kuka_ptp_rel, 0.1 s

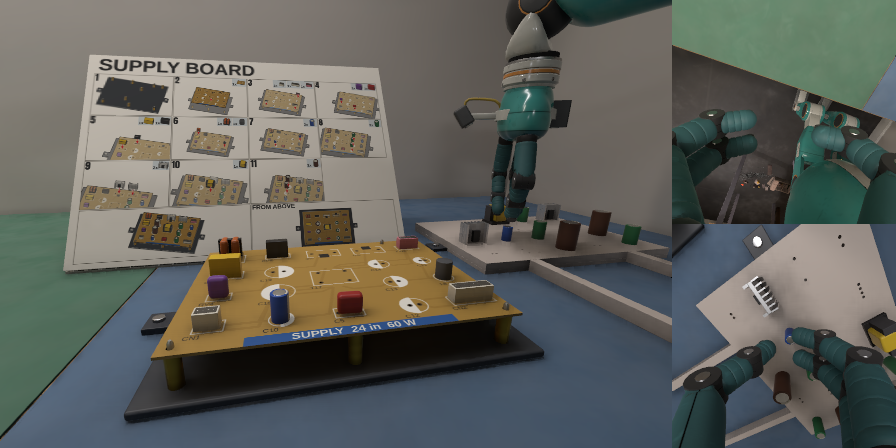R joints 107 82 -79 96 -81 84 -112, 537 -328 64, 0 0 -100, 87 -50 0, 14, tips 0 -16 145, 12 15 146, -12 15 147. L joints 85 131 -32 141 -49 88 -30, 272 326 202, 0 1 -100, 28 -96 -1, 43, tips 0 31 130, 12 -29 130, -12 -29 131. Torso joints 377. Base. Head -11 15. Camera 186 -18 149, 95 -19 -26, -19 -98 0

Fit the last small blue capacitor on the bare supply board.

R: PTP_REL {A1 -0.08, A2 0.09, A3 -0.03, A4 0.03, A5 -0.02, A6 -0.10, A7 -0.07}
R: GRIP(13.6)
L: GRIP(43.1)
